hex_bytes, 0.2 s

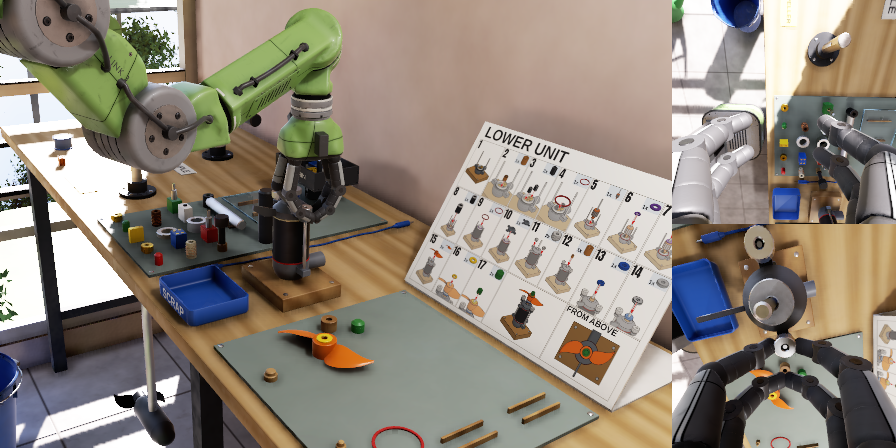R -26 404 1032, 0 100 0, 93 0 37, 13, tips 19 -13 146, 18 16 146, -18 5 143, -18 -4 143. L -432 310 1359, 0 100 0, 84 0 55, 63, tips 18 40 147, 18 -39 147, -18 -39 147, -18 39 147. Base. Camera 555, 1 38 93, 100 -4 0

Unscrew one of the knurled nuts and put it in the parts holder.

80A8348008047FB562FFF80080080080080080080080080080080E8018008008008008008007DF800800800800800800800800800800800800800800800
